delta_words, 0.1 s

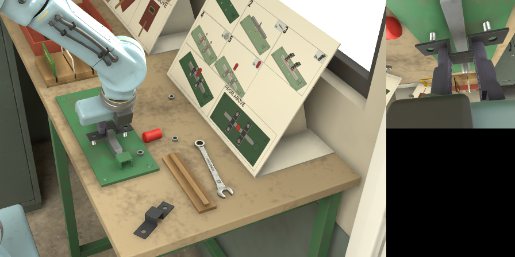R -143 694 940, -15 93 33, -90 1 -43, 23. Camera 1667, 1 60 80, 100 -2 0

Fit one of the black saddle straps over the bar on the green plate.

R left 1 down 2 away 3 close 23
